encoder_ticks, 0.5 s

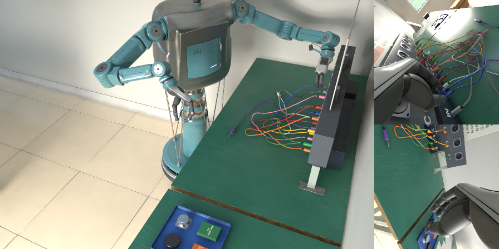R joints 33 66 -24 131 46 -68 -7, 485 -316 226, 38 -37 -85, 69 72 -1, 24, tips 15 27 124, 21 67 125, 4 66 125. L joints 40 57 -16 79 88 -76 -54, 522 426 167, 7 0 -100, -61 79 -4, 8, tips 13 -33 124, 20 -56 125, 4 -56 125. Torso joints 293. Base. Camera 1545 -815 1114, -70 35 -62, 47 88 -4
2419,2803,1774,3536,2573,1275,1966,24,15,27,124,21,67,125,4,66,125,2503,2700,1863,2947,3054,1181,1431,8,13,-33,124,20,-56,125,4,-56,125,293,0,0,2048

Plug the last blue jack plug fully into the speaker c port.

2419,2803,1774,3536,2573,1275,1966,24,15,27,124,21,67,125,4,66,125,2521,2692,1857,2923,3049,1173,1419,0,16,-52,117,20,-44,121,4,-51,122,293,0,0,2048
